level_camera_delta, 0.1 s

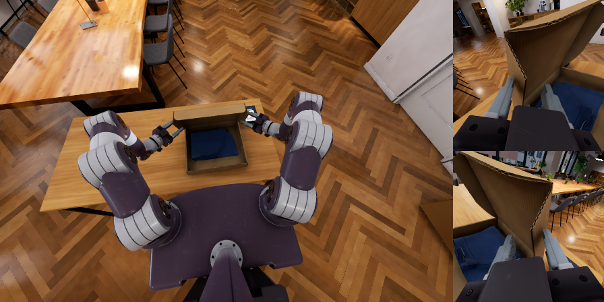R 107 712 569, -78 20 59, 50 -38 78, 50. L -269 712 512, 56 20 81, 72 37 -59, 50. Base. Camera 1004, 0 89 45, 100 0 0

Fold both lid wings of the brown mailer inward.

R501502496501488493506 L500502496499512507506 B500500500
